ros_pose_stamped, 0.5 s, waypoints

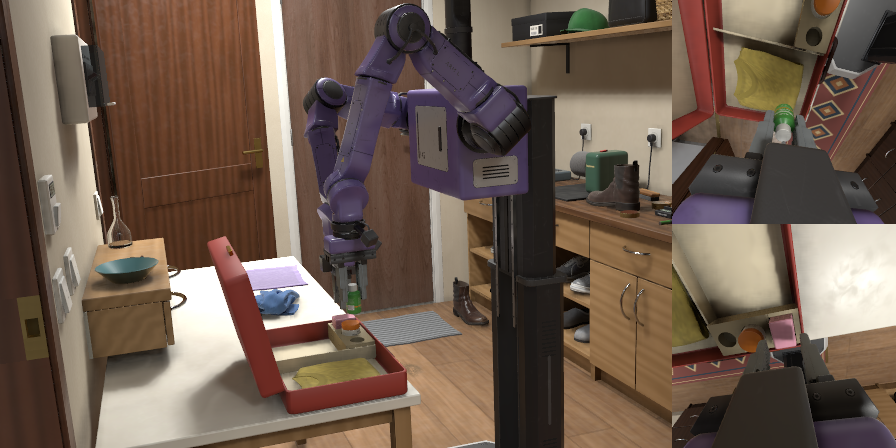R 383 36 105, 0 0 -100, 1 -100 0, 45. L 415 266 191, 0 0 -100, -100 -3 0, 29. Base. Camera 755 1618 619, -22 -95 -20, -97 24 -7
right_pose: {position: {x: 0.3832, y: 0.0361, z: 0.1052}, orientation: {x: 1.000, y: 0.004, z: -0.002, w: 0.000}}
right_gripper: {position: 0.0445}
left_pose: {position: {x: 0.4153, y: 0.2663, z: 0.1912}, orientation: {x: 0.719, y: -0.695, z: 0.000, w: 0.003}}
left_gripper: {position: 0.0287}
base: {forward: 0.0000, left: 0.0000, turn_left: 0.000}

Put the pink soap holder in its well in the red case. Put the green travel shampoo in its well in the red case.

right_pose: {position: {x: 0.3931, y: -0.0488, z: 0.1452}, orientation: {x: 1.000, y: 0.001, z: -0.001, w: 0.000}}
right_gripper: {position: 0.0600}
left_pose: {position: {x: 0.4020, y: 0.2335, z: 0.1762}, orientation: {x: 0.719, y: -0.695, z: 0.000, w: 0.003}}
left_gripper: {position: 0.0259}
base: {forward: -0.0009, left: 0.0000, turn_left: 0.000}
